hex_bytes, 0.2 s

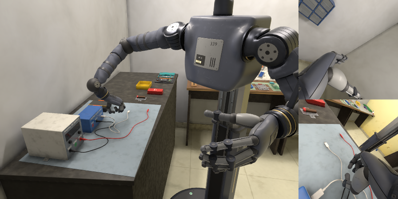R -198 541 1062, -2 100 6, 96 0 27, 6, tips 18 32 107, 18 62 108, 6 43 74, -10 40 66, -21 39 60. L 114 224 357, -96 5 28, 27 -16 95, 96, tips 15 12 123, 21 -106 124, 4 -106 125, -13 -107 122, -28 -104 102. Base. Camera 603, -1 39 92, 100 2 0

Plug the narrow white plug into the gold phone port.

9E59918977E1808ABEF0B800800800800800800800800800800800800800800800800800800800800800000800800800800800800800800800800800800800800800800800800
